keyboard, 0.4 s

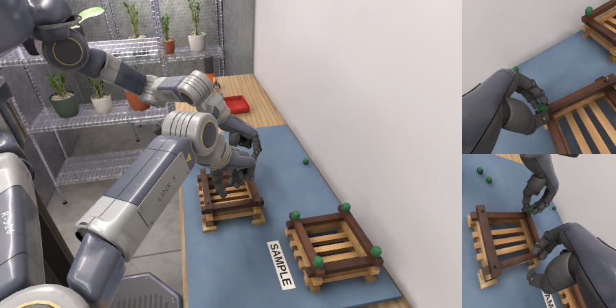R -17 439 487, 0 100 0, 57 0 82, 27, tips 15 26 124, 24 68 125, 6 68 125, -10 40 66, -21 39 59. L 25 482 639, 3 98 -21, -98 -1 -18, 10, tips 14 -36 124, 24 -61 125, 6 -60 125, -10 -43 56, -22 -41 51. Base. Camera 586, -2 58 81, 100 3 0

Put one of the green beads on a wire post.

L> d1 f2 thumb 0 8 2 index 1 -5 1 middle 0 -4 1
